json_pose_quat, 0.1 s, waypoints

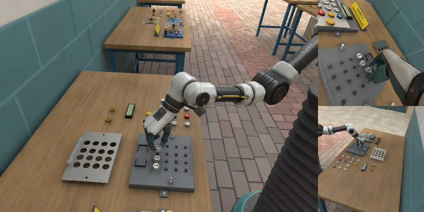R 670 -242 62, 0 0 -100, 100 9 0, 8, tips 15 30 124, 15 60 126, 6 45 63, -10 42 56, -22 42 51. Base. Camera 914 244 608, -37 -73 -58, -90 44 2
{"arm": {"position": [0.670, -0.242, 0.062], "rotation": [0.002, -0.674, -0.739, -0.001], "gripper": 0.008, "thumb": [0.015, 0.030, 0.124], "index": [0.015, 0.060, 0.126], "middle": [0.006, 0.045, 0.063], "ring": [-0.010, 0.042, 0.056], "little": [-0.022, 0.042, 0.051]}, "base": [0.000, 0.000, 0.000]}

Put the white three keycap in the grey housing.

{"arm": {"position": [0.671, -0.243, 0.048], "rotation": [0.002, -0.692, -0.722, -0.001], "gripper": 0.000, "thumb": [0.016, 0.040, 0.120], "index": [0.018, 0.050, 0.122], "little": [-0.021, 0.041, 0.051]}}
